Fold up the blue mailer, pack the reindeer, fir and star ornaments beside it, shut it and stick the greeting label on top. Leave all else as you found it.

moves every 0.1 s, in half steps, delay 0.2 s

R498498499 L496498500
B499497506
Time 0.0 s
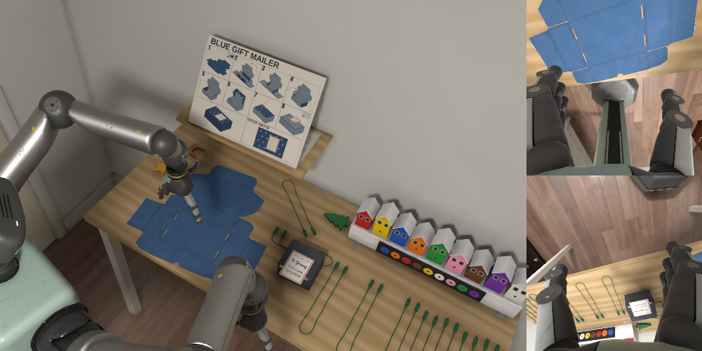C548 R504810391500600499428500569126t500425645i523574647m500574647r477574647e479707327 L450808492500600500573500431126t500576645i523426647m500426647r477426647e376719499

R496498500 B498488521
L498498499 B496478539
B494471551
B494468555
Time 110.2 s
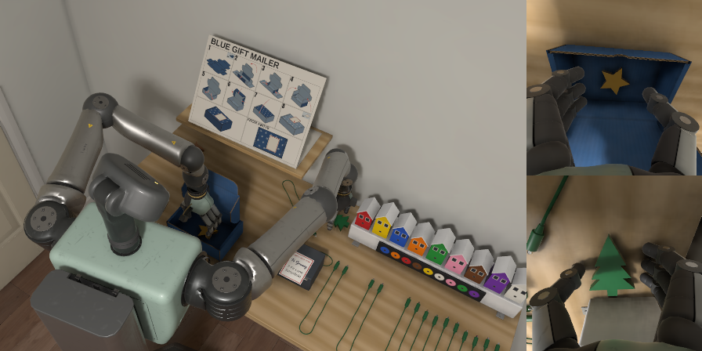C548 R580861523500600501548499588076t500450645i523545647m500544647r477544646e547762459 L462838499500600500414500551079t500549645i523453647m500453647r477453647e396737518

Rt500513499i500496500m500496500r500496500
Rt500506500i500501501m500501501r500501501
Rt500501500i500503500m500502500r500502500
Rt500499501i500504501m500503501r500503501 L502500501
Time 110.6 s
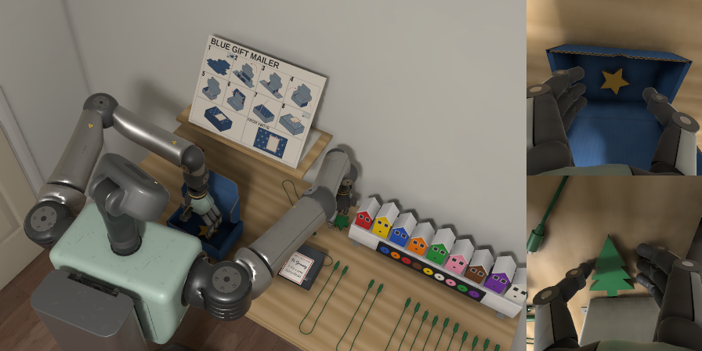C548 R580861523500600500548500588060t500460644i523537646m500538646r477538646e546763460 L462838499500600500414500551079t500549645i523453647m500453647r477453647e396737518

Rt500498500i500504500m500504500r500504500
Rt500497501r500504501
Rt500496501i500505501
Rt500501500i500496500m500495500r500495500
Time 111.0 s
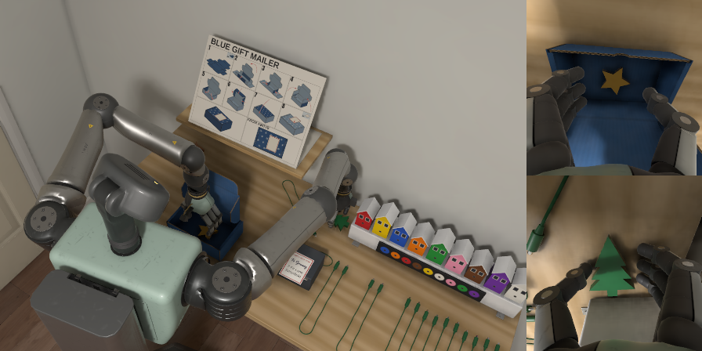C548 R580861523500600500548500588060t500461644i523538646m500538646r477538646e546763459 L462838499500600500414500551079t500549645i523453647m500453647r477453647e397737518

R498508495t500509500i500491500m500490500r500491500
R496500494t500518497i500486499m500485499r500487499
R496498494t500525495i500484498m500485498r500484498
Rt500524494i500485498m500486498r500485498
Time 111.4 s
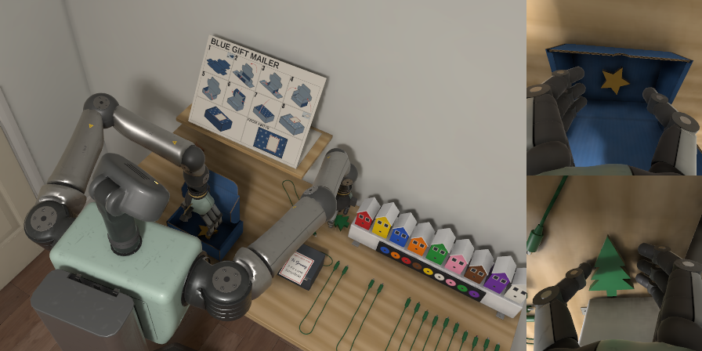C548 R580861523500600500548500588059t500460644i523538646m500537646r477537646e547762459 L462838500500600500414500551079t500549645i523453647m500453647r477453647e397737518

Rt500515497m500490499
Rt500507499i500497500m500495500r500489499 L496498498
Rt500503500i500502501m500496500
R497498497t500506499i500502501m500495499r500487498
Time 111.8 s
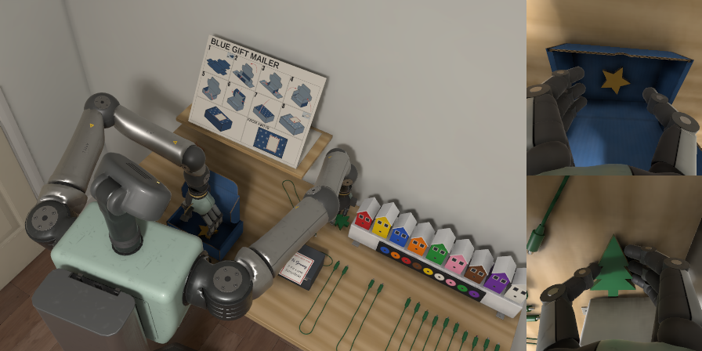C548 R580861523500600500548500588035t500473643i523521644m500526646r477531646e548762458 L462838500500600500414500551079t500549645i523453647m500453647r477453647e397737518

Rt500508498
Rt500511497i500498500m500494499r500486498
hold
hold
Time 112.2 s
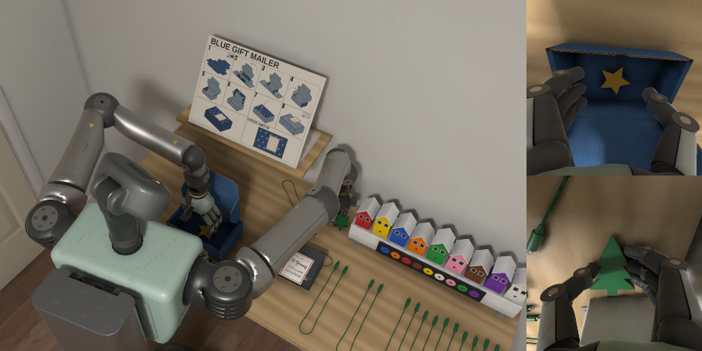C548 R580861523500600500548500588036t500471644i523522645m500525646r477530646e548762458 L462838500500600500414500551079t500549645i523453647m500453647r477453647e396737518

hold
hold
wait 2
R497480497
R497456497
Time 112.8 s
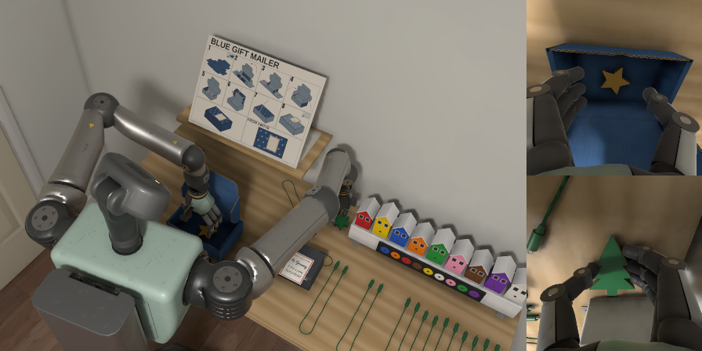C548 R580861523500600500548500588036t500471644i523520645m500524646r477530647e548761458 L462838500500600500414500551079t500549645i523453647m500453647r477453647e396737518

R497428497
R497414497
R497422497
R495442496
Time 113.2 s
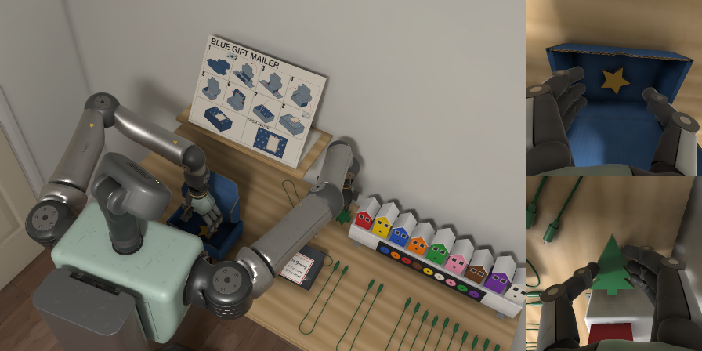C548 R580853523500600500548500588036t500471644i523519645m500524646r477529647e549756457 L462838500500600500414500551079t500549645i523453647m500453647r477453647e396737518

R495468496
hold
hold
hold
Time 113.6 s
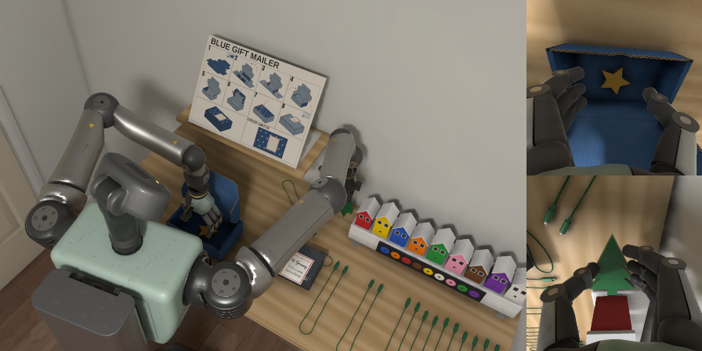C548 R580840523500600501548500588036t500471644i523519645m500524646r477529647e550749455 L462838500500600500414500551079t500549645i523453647m500453647r477453647e396737518

R497498497
hold
R484496482500496500500 L476498495
R458492456500488500500 L434494489
R441486433501482498500 L401492494
R427482420501478498500 L391494511
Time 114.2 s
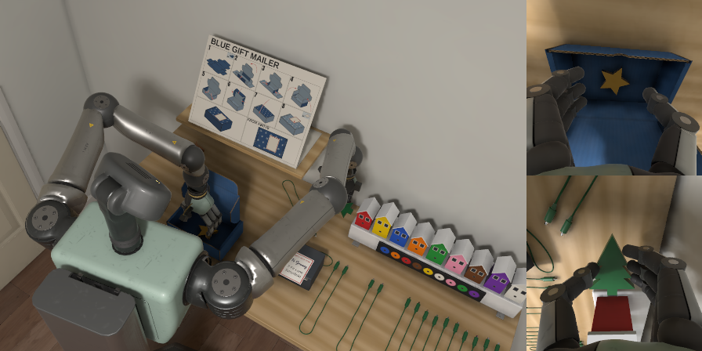C548 R580840522500600500548500588036t500471644i523519645m500524646r477529647e551748454 L462838500500600500414500551079t500549645i523453647m500453647r477453647e395737519

R419484414500474500500 L388498532e384500499
R414488414499472502500 L393502550e383502490
R413490416499468502500 L401502562500500500500e385508482
R406492421499464502500 L404502568501500498500e388512475
